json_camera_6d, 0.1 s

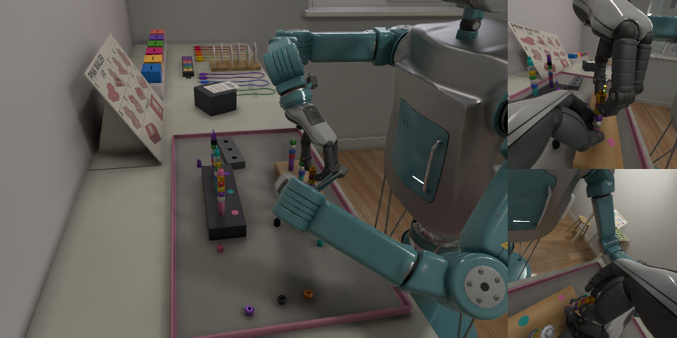R 127 1 771, -3 84 54, 58 45 -68, 23, tips 15 28 124, 24 65 125, 6 66 125. L 122 62 806, 55 33 77, 63 44 -64, 6, tips 16 -35 124, 23 -55 125, 6 -56 124. Base. Camera 547, 3 -84 -54
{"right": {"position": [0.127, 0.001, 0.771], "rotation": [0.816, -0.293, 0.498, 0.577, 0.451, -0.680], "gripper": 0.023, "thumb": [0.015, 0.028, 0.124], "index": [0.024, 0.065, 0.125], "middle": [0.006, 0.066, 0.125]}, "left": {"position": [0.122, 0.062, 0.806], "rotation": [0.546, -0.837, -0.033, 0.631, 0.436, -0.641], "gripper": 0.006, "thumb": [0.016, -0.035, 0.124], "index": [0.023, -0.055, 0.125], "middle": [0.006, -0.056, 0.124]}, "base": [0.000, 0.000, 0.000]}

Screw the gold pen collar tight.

{"right": {"position": [0.123, 0.001, 0.770], "rotation": [0.817, -0.292, 0.498, 0.576, 0.452, -0.681], "gripper": 0.015, "thumb": [0.015, 0.032, 0.124], "index": [0.024, 0.061, 0.125], "middle": [0.006, 0.061, 0.125]}, "left": {"position": [0.122, 0.062, 0.806], "rotation": [0.544, -0.838, -0.033, 0.631, 0.435, -0.642], "gripper": 0.000, "thumb": [0.020, -0.053, 0.117], "index": [0.021, -0.043, 0.120], "middle": [0.005, -0.047, 0.121]}, "base": [0.000, 0.000, 0.000]}
